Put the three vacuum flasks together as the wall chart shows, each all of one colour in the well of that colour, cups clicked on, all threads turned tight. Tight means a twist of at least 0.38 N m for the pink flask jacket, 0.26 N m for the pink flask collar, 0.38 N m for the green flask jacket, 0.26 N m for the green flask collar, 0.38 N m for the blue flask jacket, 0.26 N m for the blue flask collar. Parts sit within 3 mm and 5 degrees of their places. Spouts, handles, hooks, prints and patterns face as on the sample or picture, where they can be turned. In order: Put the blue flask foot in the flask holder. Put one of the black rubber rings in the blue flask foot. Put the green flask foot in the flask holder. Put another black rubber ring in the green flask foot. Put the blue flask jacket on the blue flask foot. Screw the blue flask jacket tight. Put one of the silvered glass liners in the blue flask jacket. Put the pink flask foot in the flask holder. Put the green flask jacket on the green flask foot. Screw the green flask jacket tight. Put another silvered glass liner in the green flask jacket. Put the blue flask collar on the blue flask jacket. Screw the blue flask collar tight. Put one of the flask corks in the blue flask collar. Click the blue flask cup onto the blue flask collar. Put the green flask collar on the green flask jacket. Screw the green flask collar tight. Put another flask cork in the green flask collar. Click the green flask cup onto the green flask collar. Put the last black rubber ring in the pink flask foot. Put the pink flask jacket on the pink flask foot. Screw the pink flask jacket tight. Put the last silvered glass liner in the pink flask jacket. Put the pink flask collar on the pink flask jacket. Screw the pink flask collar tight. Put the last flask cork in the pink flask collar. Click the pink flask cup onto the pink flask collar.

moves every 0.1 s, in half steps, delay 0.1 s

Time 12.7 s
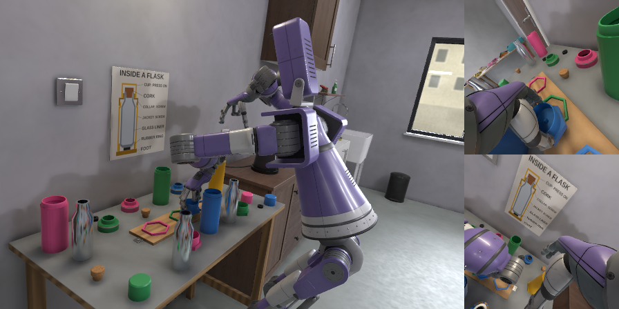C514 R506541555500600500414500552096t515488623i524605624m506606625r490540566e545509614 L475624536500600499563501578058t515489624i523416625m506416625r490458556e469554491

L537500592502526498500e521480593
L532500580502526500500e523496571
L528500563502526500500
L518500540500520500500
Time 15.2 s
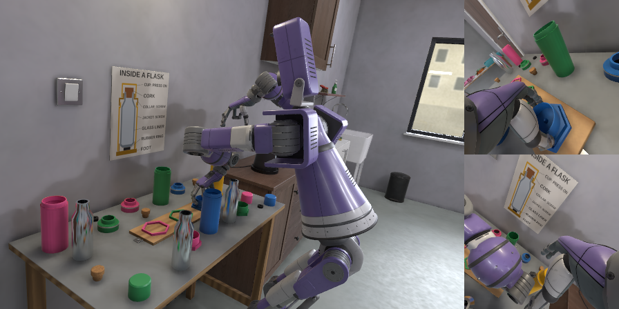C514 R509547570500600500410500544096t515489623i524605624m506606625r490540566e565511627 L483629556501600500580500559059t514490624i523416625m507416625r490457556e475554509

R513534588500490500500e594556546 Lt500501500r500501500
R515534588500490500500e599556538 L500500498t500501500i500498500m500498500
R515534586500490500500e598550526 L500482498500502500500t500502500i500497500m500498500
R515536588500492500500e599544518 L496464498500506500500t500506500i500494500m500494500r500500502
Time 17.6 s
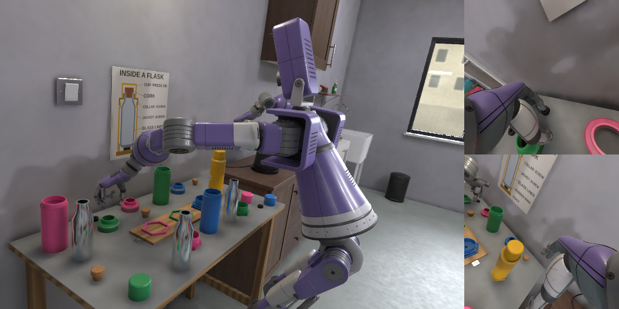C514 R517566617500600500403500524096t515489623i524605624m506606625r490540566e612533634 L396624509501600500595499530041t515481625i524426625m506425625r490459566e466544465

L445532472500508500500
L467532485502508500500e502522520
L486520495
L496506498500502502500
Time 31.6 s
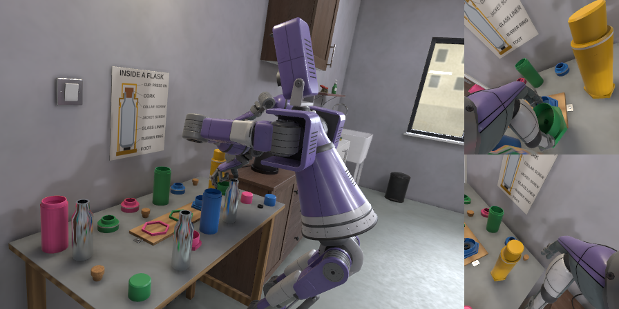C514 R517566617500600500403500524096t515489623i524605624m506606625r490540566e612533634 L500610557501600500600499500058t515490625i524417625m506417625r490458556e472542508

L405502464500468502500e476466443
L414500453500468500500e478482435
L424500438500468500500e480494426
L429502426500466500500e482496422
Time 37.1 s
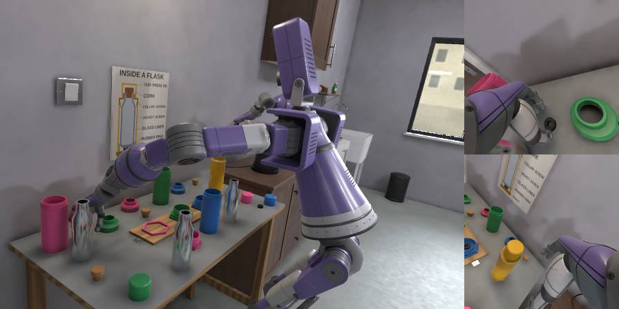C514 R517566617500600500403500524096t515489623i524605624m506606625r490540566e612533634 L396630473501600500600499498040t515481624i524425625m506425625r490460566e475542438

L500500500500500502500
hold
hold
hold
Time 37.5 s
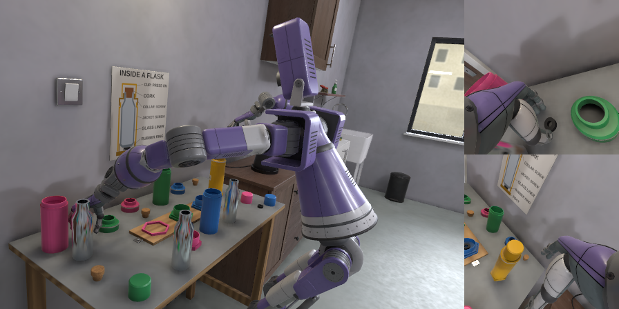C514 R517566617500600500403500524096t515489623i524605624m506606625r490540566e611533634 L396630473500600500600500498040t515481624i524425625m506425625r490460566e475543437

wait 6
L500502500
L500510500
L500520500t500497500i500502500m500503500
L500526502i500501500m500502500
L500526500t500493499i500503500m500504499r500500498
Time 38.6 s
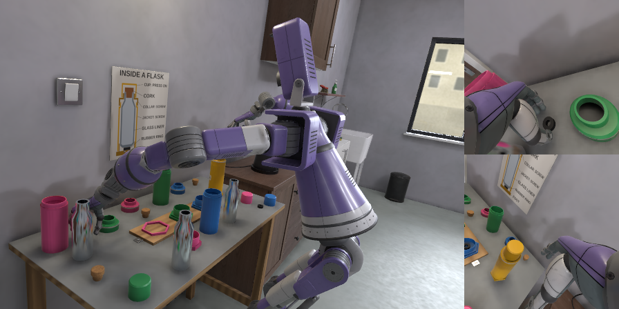C514 R517566617500600500403500524096t515489623i524605624m506606625r490540566e611533634 L396633473500600500600500498038t515480624i524426625m506427625r490460566e474545439

L500522500t500497500i500504500m500504500r499500500
L500518500t500497500i500505500m500505500r500500501
L500510500t500498501i500504500m500504500r500500501
Li500504500m500505500
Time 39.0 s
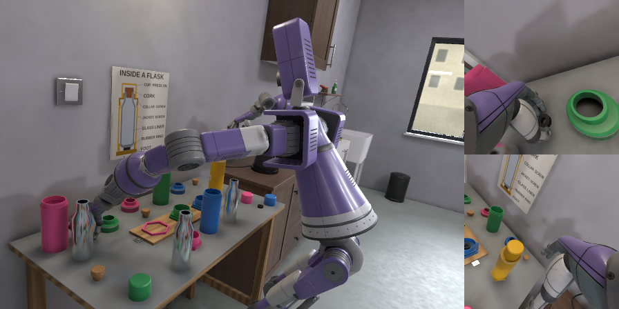C514 R518566617500600500403500524096t515489623i524605624m506606625r490540566e611533634 L396636473500600500600500498030t515476624i523430625m506431625r490460566e474546440

Lt500497500i500505500m500505500
Lt500496500i500505500m500504500
Lt501500500i500505500m500499500
Li500505500m500499500
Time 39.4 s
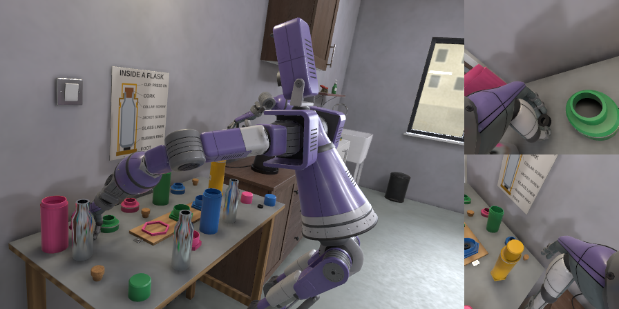C514 R518566617500600500403500524096t515489623i524605624m506606625r490540566e611533634 L396636473500600500600500498024t514475624i524436625m506436625r490460566e474546440

Li500505500
Lt501494499i500501499m500503499
L502506498t501488498i499503499m500505499r500500498
L502500498t501484496i499504498m500507498r500500497
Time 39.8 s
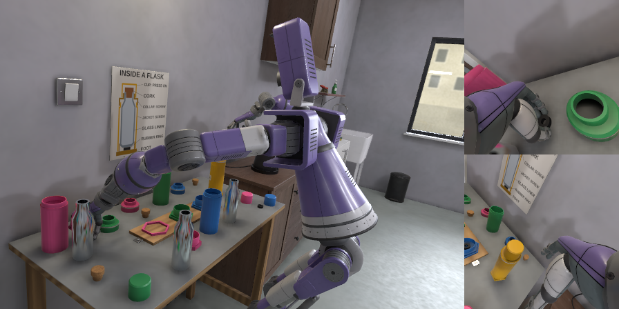C514 R518566617500600500403500524096t515489623i524605624m506606625r490540566e611533634 L396636473500600500600500498023t515475624i524438625m506436625r490460566e474546440

L502486498500494500500i499505498r500500497
L506468503500490500500i499507498m499507498r500500497
L524454519500486500500t501489497r500500497
L545448535500486500500r500500497
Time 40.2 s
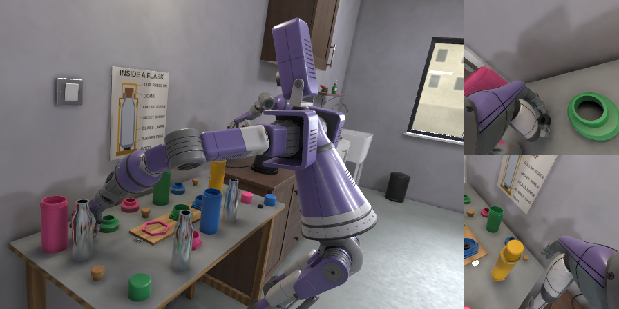C514 R517566617500600500403500524096t515489623i524605624m506606625r490540566e611533634 L397632474500600500600500503019t514471624i524438625m506437625r490460562e475543437

L561456549500486500500e508476483
L573470556500486500500r500499497
L576482558500486500500
L578490560500486498500
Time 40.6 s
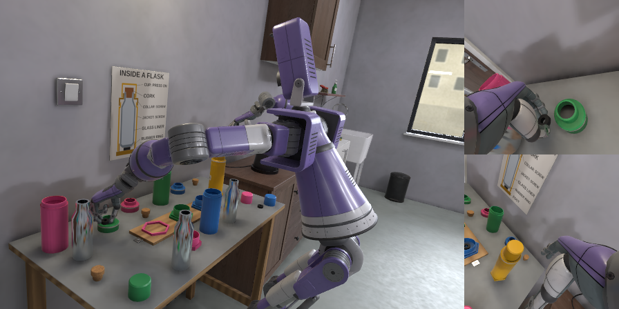C514 R517566617500600500403500524096t515489623i524605624m506606625r490540566e611533634 L411623484499600500599501514018t514471624i523438625m506438625r490459559e477540434

L580494563498486498500r500499498
L580496563500486498500e483498530
L578496560500488498500
L580496563500488498500r500499499
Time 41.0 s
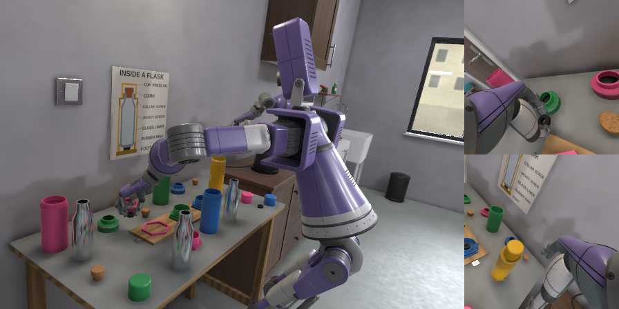C514 R517566617500600500403500524096t515489623i524605624m506606625r490540566e612533634 L428622498500600501597500525018t514471624i523438625m506438625r490458556e474540440

L578498560500486498500
L578496560500486500500e476508562
L578496560498486500500e475508570
L578496562498486498500e478514578
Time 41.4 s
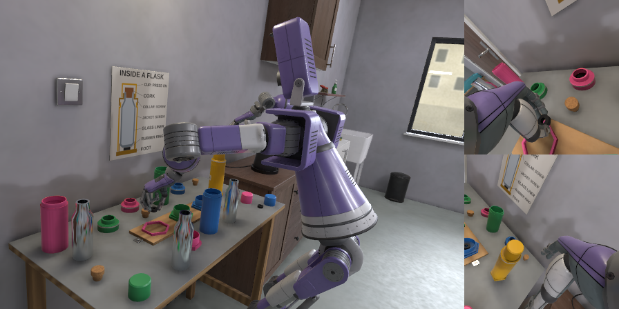C514 R517566617500600500403500524096t515489623i524605624m506606625r490540566e611533634 L445621510499600501594500534018t514471624i523438625m506438625r490457556e469543452

L576498560500486498500e482516577
L569496553500486500500e486514573
L556498542500486500500
L539498530500488498500
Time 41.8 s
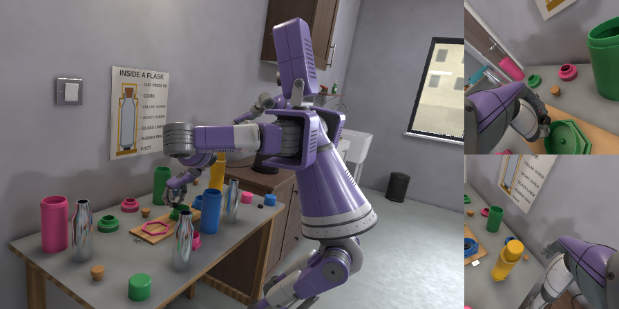C514 R517566617500600500403500524096t515489623i524605624m506606625r490540566e611533634 L461620523499600500590500544018t514471624i523438625m506438625r490457556e466546468

L520500516
hold
hold
hold
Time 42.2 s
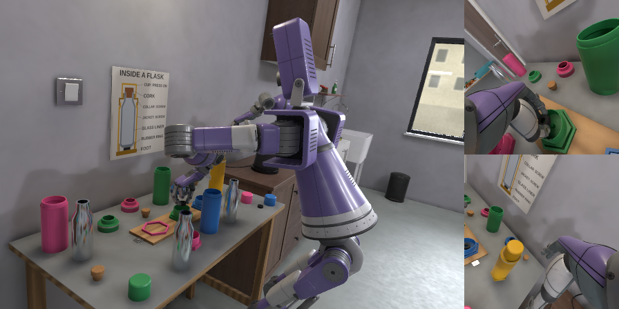C514 R517566617500600500403500524096t515489623i524605624m506606625r490540566e611533634 L465620526500600500588500548018t514471624i523438625m506438625r490457556e466547471

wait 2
L496502500
L494504499
L494508497500498500500t500489498m500506497
L496512498
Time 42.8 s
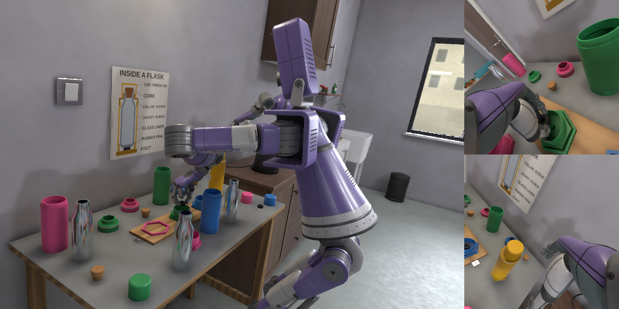C514 R517566617500600500403500524096t515489623i524605624m506606625r490540566e611533634 L464620526500600500588500548018t514471624i523438625m506438625r490457556e466548470

L500518500
L502520500
L500520500
L498516500
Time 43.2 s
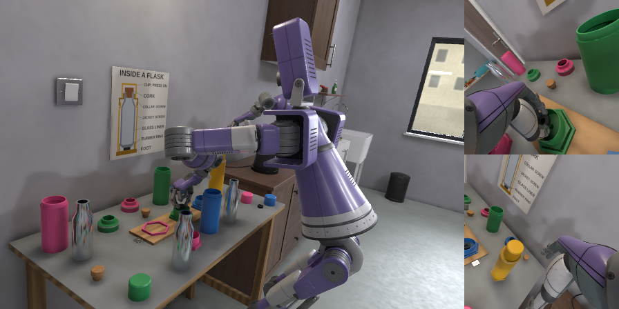C514 R517566617500600500403500524096t515489623i524605624m506606625r490540566e612533634 L464624525500600500588500548018t513472624i523439625m506438624r490457556e466550471

L500510500
L500508500t502491498i500503499m500503499
Lt501497499i500501500m500501500
L500506498t499500500i500499500m500499501
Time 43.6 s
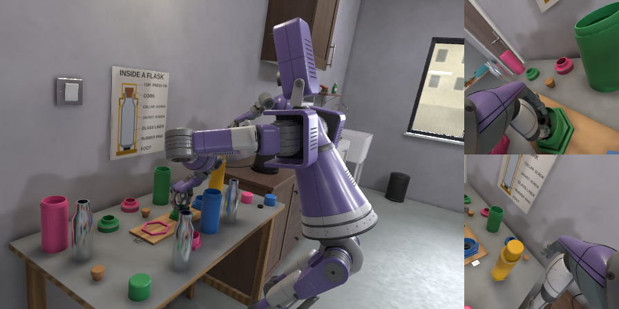C514 R518566617500600500403500524096t515489623i524605624m506606625r490540566e612533634 L464625526500600500587500548018t514472625i524439625m506439623r490457556e466551471

Lt499501500i500498500m500498501
Lt499501500i500497500m500496501
Lt500501500i500497500m500495501
Lt500501499i500497500m500494501
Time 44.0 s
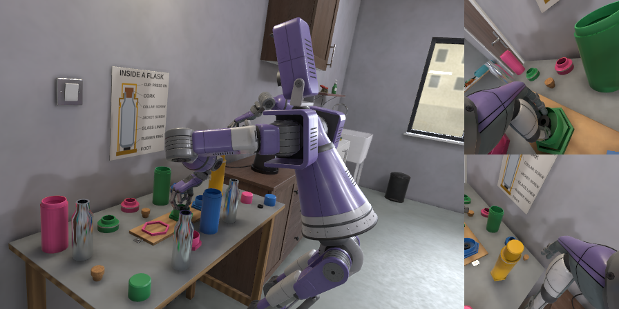C514 R517566617500600500403500524096t515489623i524605624m506606625r490540566e612533634 L464625526500600500587500548023t513476625i524437625m506439623r490457556e466551471

Lm500494501
Lm500493502
hold
Lm500492503
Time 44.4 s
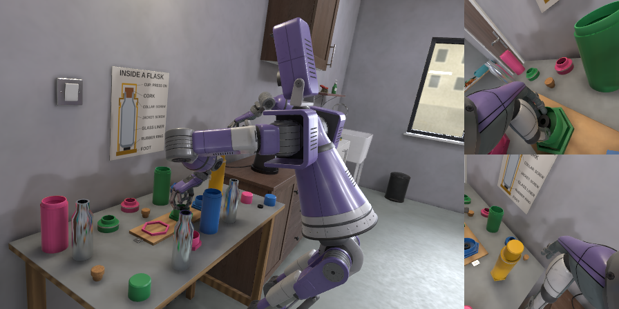C514 R518566617500600500403500524096t515489623i524605624m506606625r490540566e612533634 L464626526500600500588500548024t513476624i523436625m506438623r490457556e466551471

L498496498i500498500m500492503
L498486498m500491503
L498472498e497478494
L500464500t500500501i500501500
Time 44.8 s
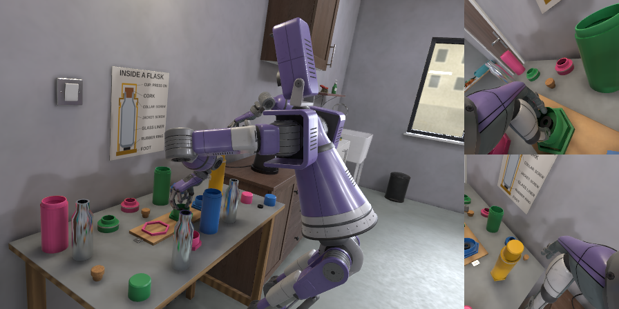C514 R517566617500600500403500524096t515489623i524605624m506606625r490540566e611533634 L464623525500600500588500548029t513476624i523434625m506431625r490457556e466548470

L502474500t501499501i500499501m500502500r500501503
Lr500502506
Lt501498500r500502508
Li500499500
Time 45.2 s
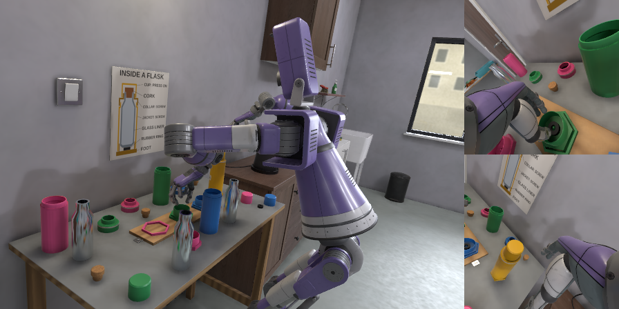C514 R517566617500600500403500524096t515489623i524605624m506606625r490540566e612533634 L464619525500600500588500548028t514476625i523433626m506431625r490459560e466547470

Lt501499500m501501500r500500504
hold
Lr500500502
R497502494t500508501i500493501m500496500 L494498495t500504500i500496500m500496500
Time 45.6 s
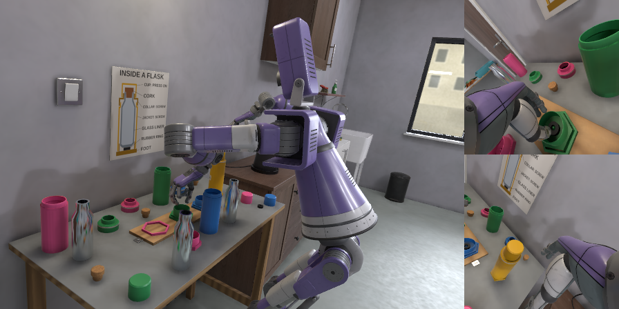C514 R517566617500600500403500524096t515489623i524605624m506606625r490540566e612533634 L464619525500600500588500548027t515474625i523432626m507432625r490459565e466547470

R486506480i500492501m500495500 L486490482500498500500t500509500i500490500m500490500
R474510461i500493501m500495500 L471480465500494500500t500510500i500490500m500490500
R462516442m500495500 L459472448500494500500
R451520429500502500500i500499500m500496500 L450464437500494500500e512468427
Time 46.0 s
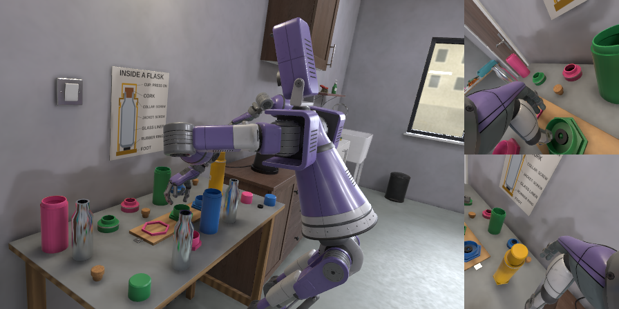C514 R512568610500600500403500524087t515497624i524597626m506600625r490540566e603533635 L459615519500600500586500551046t515484625i524422626m507422625r490459566e466544462

R446522422 L443460428500492500500e518468421
R446522420 L443460428500494500500e522470422
R448524418 L443458426500494500500
R450522418e399500484 L445458428498494500500
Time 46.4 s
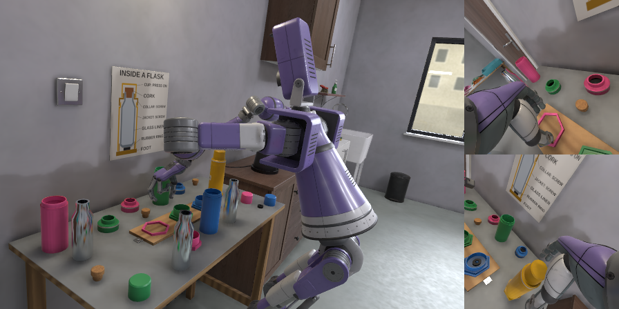C514 R500573592501600500403501525085t515497624i524596626m506597625r490540566e582534635 L446606503501600501583499555048t515485625i524422626m507422625r490459566e471537444

R452522415 L443458428498492502500
R459524411 L441458426500492502500
R467524412500502500500 L443460426500494500500
R473522409 L443458428500494500500
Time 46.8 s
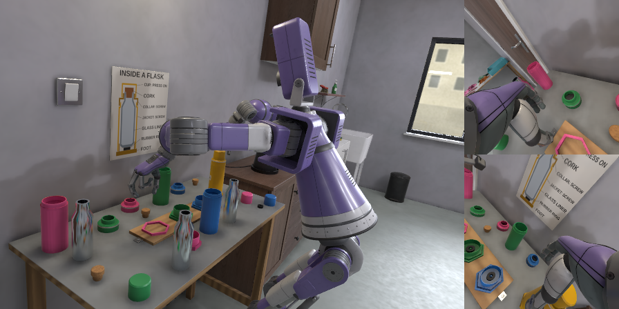C514 R491578573501600500403501526085t515497624i524597626m506597625r490540566e560535629 L434597487500600500580500559048t515485625i524422626m507422625r490459566e478535431

R482522406 L443460428500494500500
R488524404 L443460428500494502500
R494524403 L443460428500494502500
R502524404 L443460426500494502500
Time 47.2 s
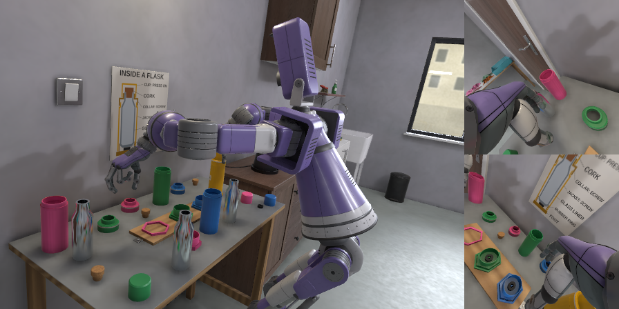C514 R488583553501600500404501526085t515497624i524597626m506597625r490540566e541538617 L421588471500600501578500563048t515485625i524422626m507422625r490459566e484534424

R508522402500502500500 L442464424498492500500e512490485
R514522405 L441474426498492500500e505488494
R516524403 L441486426500494502500
R516520407e450502418 L452504437500494502500
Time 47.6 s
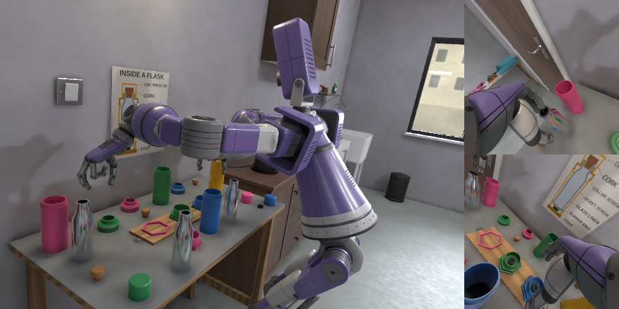C514 R491588532500600500404500527085t515497624i524597626m506597625r490540566e527541600 L408583455500600500574499567048t515485625i524422626m507422625r490459566e485532423

R515520409e455496413 L468522459500494502500
R515518417 L484530480498494502500
R512516439 L495520493
R508510459
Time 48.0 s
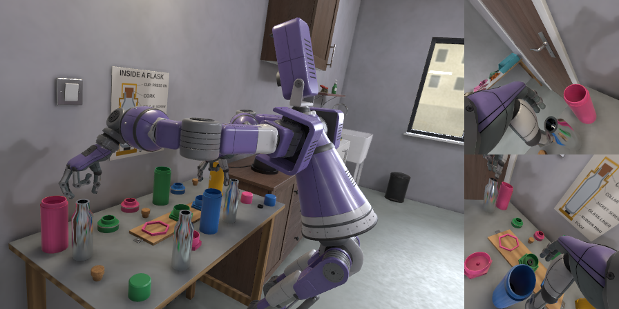C514 R494592514501600500404500527085t515497624i524597626m506597625r490540566e519541583 L404587448500600500572500570048t515485625i524422626m507422625r490459566e485533423

R504504480 L500500502500500500500
hold
hold
R500518500500502500500t500501500m500499500
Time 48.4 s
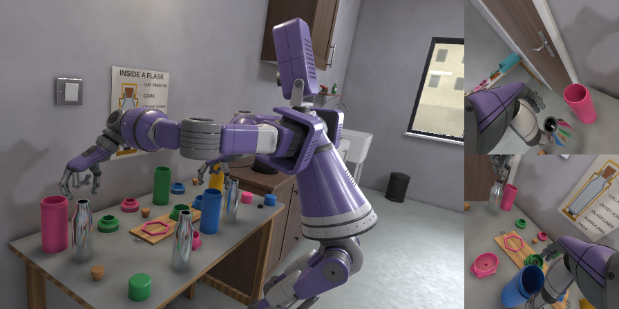C514 R494593512500600500404500527085t515497624i524597626m506597625r490540566e518542580 L404587449500600500572500570048t515485625i524422626m507422625r490459566e484533424

R500538500t500504500i500498500m500497500
R498548500t500506501m500498500e506542501
R498548500500500502500t500513501i500495501m500495500r500500498e510556503
R500540500t500505500i500496500r499500500e510550501
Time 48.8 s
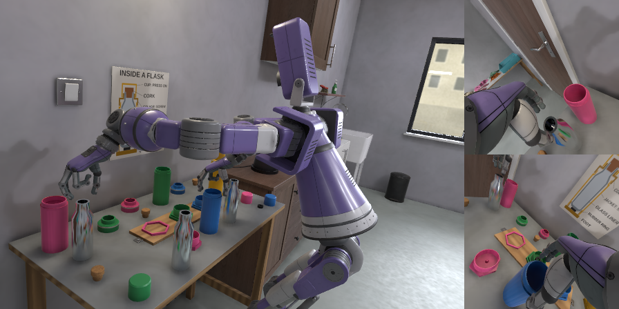C514 R494602512500600500404500528076t515503625i524594626m506594625r490540566e519550580 L404587449500600500572500570048t515485625i524422626m507422625r490459566e484533424

R500528500t500498500m500495500r500500501e508536501
R500514500i500498499m500495500r500500501
Ri500497500m500495500
Ri500496500m500495500
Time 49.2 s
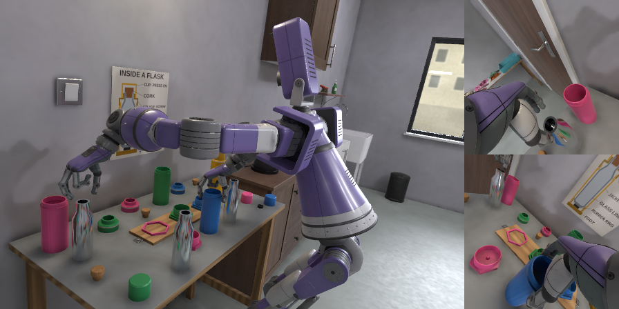C514 R494605512500600500404500528073t515501625i524590625m506588625r490540566e520554580 L404587449500600500572500570048t515485625i524422626m507422625r490459566e484533424

Rt500499500i500495500m500495500
Ri500496500m500495500
Rt500499500i500495500m500501500
Rt500499500i500495500
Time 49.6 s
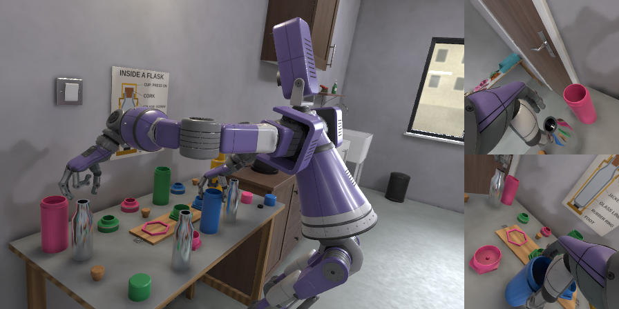C514 R494605512500600500404500528070t515500625i524584626m506585625r490540566e520554580 L404587449500600500572500570048t515485625i524422626m507422625r490459566e484533424

Ri500499500
R500498500t500510501i500497500m500494499r500500499e502508502
R500494500500498500500t501521500i499493499m500489498r500500497e504512504
R500480502500486500500t501528499i499487499m500486498e504496517
R499464508500472500500t501525499i499486499r500500497
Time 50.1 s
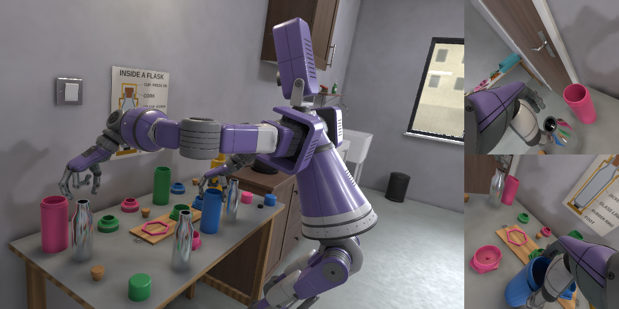C514 R494605512500600500404500526066t515503625i524583625m506583625r490540564e521555581 L404587449500600500572500570048t515485625i524422626m507422625r490459566e484533424

R493452531500466500500t501525499i499485499m500486498r500500497e512448562
R484446557498466500500e527442587
R480454578498466500500r500500497
R476468594500464500500
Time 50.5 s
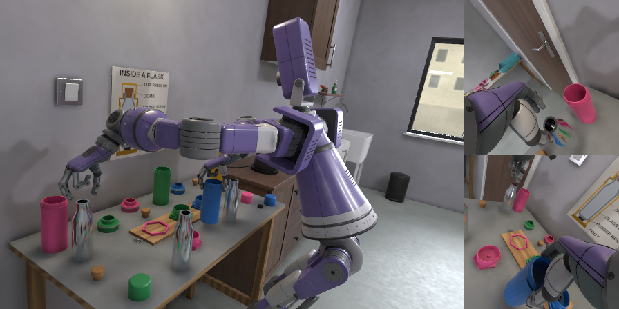C514 R492594520500600500400500502065t515502625i524582626m506583625r490540561e527544599 L404587449500600500572500570048t515485625i524422626m507422625r490459566e484533424

R476482600500464500500t501526498r500501497
R476488600500466500500
R476492596500466500500
R476494592500466500500r500501498
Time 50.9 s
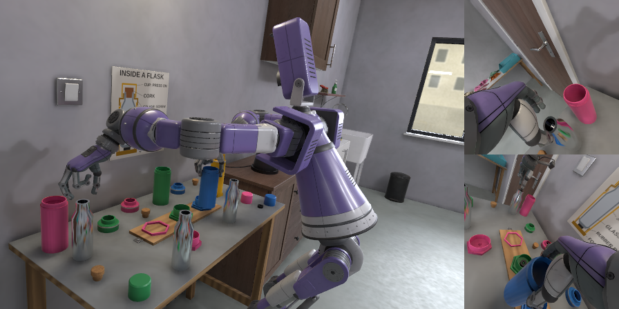C514 R487591541500600500403500476065t515502625i524582626m506582625r490541558e544540619 L404587449500600500572500570048t515485625i524422626m507422625r490459566e484533424

R482496575500466500500
R487496551500468500500
R491498525500480500500
hold
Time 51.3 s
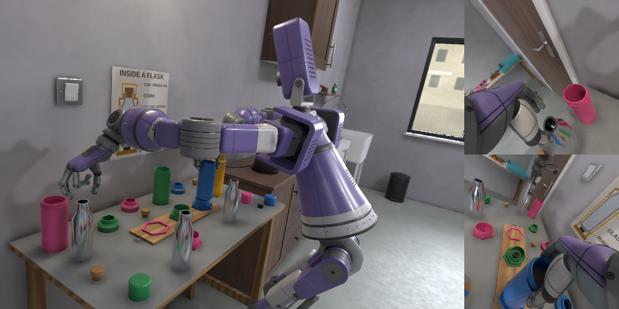C514 R483590556500600499411500454065t515502625i524582626m506582625r490542556e553538625 L404587449500600500572500570048t515485625i524422626m507422625r490459566e484533424

R500500500
hold
R500500500502500500500
R500500498504498502500
